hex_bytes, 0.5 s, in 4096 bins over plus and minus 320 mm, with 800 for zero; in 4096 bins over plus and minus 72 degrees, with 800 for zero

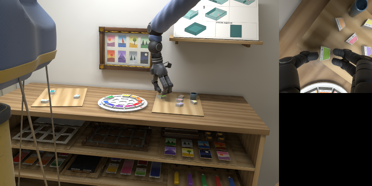R 142 427 1446, 20 98 4, 45 -6 -89, 38, tips 0 -31 159, 15 29 161, -15 29 160. Base. Camera 1263, 1 29 96, 100 -3 0

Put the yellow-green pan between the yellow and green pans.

8037FD8118007FF809C08800800800800800800800800800800800800
